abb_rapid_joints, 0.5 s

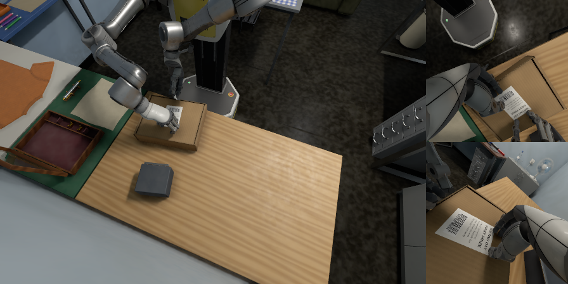R joints 77 27 -57 81 97 -69 -32, 662 80 81, 0 1 -100, -11 99 1, 35, tips 14 25 134, 25 77 135, 6 77 135, -11 77 131. L joints 120 41 -112 139 73 -62 -46, 520 57 125, 86 14 -50, 49 8 87, 18, tips 16 -33 134, 25 -68 135, 6 -68 135, -11 -69 131. Torso joints 582. Base. Camera 996 400 812, -40 -13 -90, -34 94 1
T_ROB_R: MoveAbsJ [76.7,26.8,-57.4,81.3,97.3,-68.7,-32.2], vmax, fine, tool0;
T_ROB_R: g_MoveTo 35.2;
T_ROB_R: Set_thumb [14.4,25.3,134.1];
T_ROB_R: Set_index [24.8,76.6,135.3];
T_ROB_R: Set_middle [6.4,76.8,135.1];
T_ROB_R: Set_ring [-11.4,77.0,131.0];
T_ROB_L: MoveAbsJ [120.4,40.8,-112.0,139.4,73.2,-61.8,-46.5], vmax, fine, tool0;
T_ROB_L: g_MoveTo 18.3;
T_ROB_L: Set_thumb [15.7,-33.3,134.1];
T_ROB_L: Set_index [24.7,-67.8,135.5];
T_ROB_L: Set_middle [6.2,-67.9,135.0];
T_ROB_L: Set_ring [-11.3,-68.7,131.3];
Set_torso [581.5];
Set_base [0.0,0.0,0.0];

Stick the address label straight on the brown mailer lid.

T_ROB_R: MoveAbsJ [76.1,26.7,-57.3,81.1,97.4,-68.4,-32.8], vmax, fine, tool0;
T_ROB_R: g_MoveTo 40.1;
T_ROB_R: Set_thumb [13.4,20.4,135.1];
T_ROB_R: Set_index [24.8,76.7,135.8];
T_ROB_R: Set_middle [6.3,77.0,135.0];
T_ROB_R: Set_ring [-11.4,77.3,131.1];
T_ROB_L: MoveAbsJ [122.7,41.2,-111.6,140.1,75.6,-61.2,-46.8], vmax, fine, tool0;
T_ROB_L: g_MoveTo 17.7;
T_ROB_L: Set_thumb [15.7,-32.9,133.9];
T_ROB_L: Set_middle [6.3,-68.0,134.8];
T_ROB_L: Set_ring [-11.3,-68.6,131.8];
Set_base [0.1,0.2,0.0];
